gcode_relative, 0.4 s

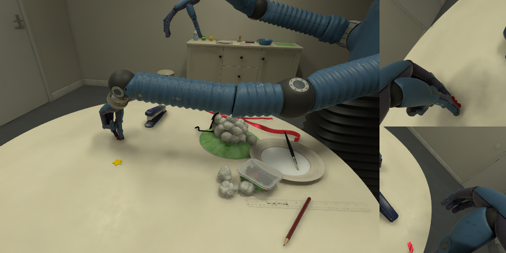R 874 127 338, 0 0 -100, 100 0 0, 116, tips 15 -27 139, 23 111 142, 6 111 142, -11 111 137. L 1057 446 17, -3 3 -100, -88 47 4, 5, tips 16 -27 144, 15 -59 143, 6 -35 82, -9 -32 70. Camera 692 1078 433, 13 -87 -48, -99 -16 2

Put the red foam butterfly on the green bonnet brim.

T2 G91 G1 X-1.3 Y0.5 Z-0.6 A0.0 B0.0 C0.0 S4.8
